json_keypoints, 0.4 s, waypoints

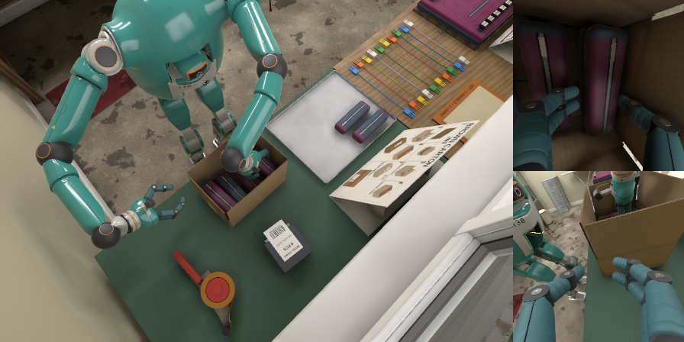R 499 -271 154, -21 84 -50, 97 14 -19, 40, tips 0 -29 145, 12 28 147, -12 28 146. L 538 32 82, -7 44 -89, -19 87 45, 54, tips 0 35 145, 12 -36 146, -12 -36 146. Base. Camera 908 -199 1096, -33 19 -93, 54 84 -2
{"right": {"points": [525.1, -371.7, 213.9, 470.3, -274.9, 159.9, 528.6, -266.7, 148.7], "thumb": [0.0, -29.1, 145.2], "index": [11.5, 28.2, 146.7], "middle": [-11.5, 27.7, 146.4]}, "left": {"points": [546.8, -21.5, 188.9, 530.9, 63.9, 98.3, 545.0, -0.6, 65.1], "thumb": [0.0, 35.2, 145.2], "index": [11.5, -35.6, 146.2], "middle": [-11.5, -35.8, 146.4]}, "base": [0.0, 0.0, 0.000]}

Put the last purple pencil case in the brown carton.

{"right": {"points": [525.2, -371.9, 213.8, 470.3, -275.1, 159.8, 528.9, -266.9, 148.6], "thumb": [0.0, -29.4, 145.3], "index": [11.5, 28.0, 146.1], "middle": [-11.5, 28.3, 146.4]}, "left": {"points": [547.7, -31.0, 227.7, 531.9, 53.2, 135.5, 547.2, -13.5, 103.1], "thumb": [0.0, 37.0, 145.2], "index": [11.5, -35.4, 146.2], "middle": [-11.5, -35.4, 146.4]}, "base": [0.0, -0.1, -0.001]}
